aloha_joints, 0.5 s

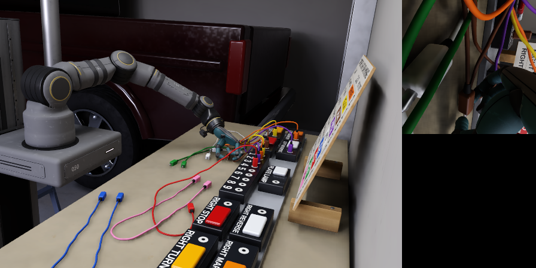R joints -81 78 -50 65 -7 48 37, 493 323 5, 18 -69 -70, 96 28 -3, 13, tips 14 22 91, 14 59 93, 5 36 62. Torso joints 565. Base. Camera 780 -757 432, -32 90 -29, 93 35 6
[-1.409, 1.357, -0.878, 1.127, -0.130, 0.834, 0.647, 0.16, 0.014, 0.022, 0.091, 0.014, 0.059, 0.093, 0.005, 0.036, 0.062, 0.565, 0.000, 0.000, 0.000]

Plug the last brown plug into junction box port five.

[-1.401, 1.362, -0.871, 1.103, -0.123, 0.849, 0.648, 0.14, 0.014, 0.022, 0.091, 0.014, 0.056, 0.092, 0.005, 0.036, 0.062, 0.565, 0.000, 0.000, 0.000]
